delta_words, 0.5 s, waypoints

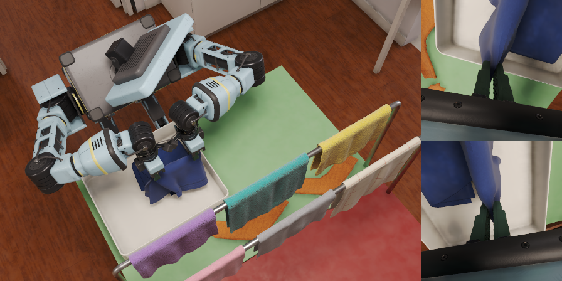R -242 1408 660, 5 99 -12, 53 -13 -84, 7. L -118 1410 733, 7 99 -12, -52 14 84, 7. Base. Camera 2372, -4 87 49, 100 4 0

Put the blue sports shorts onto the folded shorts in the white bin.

R left 53 down 103 away 82 tipnear 3 cw 1 tipright 2 close 2 L left 53 down 101 away 84 tipnear 3 tipright 2 close 1 B500500500
